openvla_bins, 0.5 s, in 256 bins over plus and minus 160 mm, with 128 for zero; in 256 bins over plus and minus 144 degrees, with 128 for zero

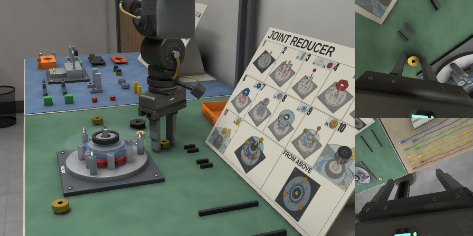R -10 -77 295, -1 94 34, 15 34 -93, 110. L -32 54 974, -1 94 34, -62 27 -74, 41. Base. Camera 398, 1 -94 -34

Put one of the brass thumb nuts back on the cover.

128 128 128 128 128 128 255 128 124 127 128 128 128 2 128 128 128
